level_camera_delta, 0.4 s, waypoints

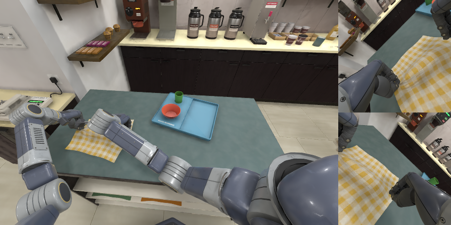R -240 545 413, 0 100 2, -2 -2 100, 0, tips 14 46 122, 23 51 126, 3 48 124, -12 50 122, -27 53 109. L -448 546 437, 0 100 2, -25 2 -97, 0, tips 13 -39 122, 21 -45 124, 3 -46 125, -12 -47 122, -28 -49 110. Base. Head -19 45. Camera 612, 0 71 70, 100 0 0

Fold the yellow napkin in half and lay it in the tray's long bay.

R500509500500500500553t499461502i502534502m498536503r499531501l498532501 L500520500t507467481i497520489m502510494r500499500l500500500
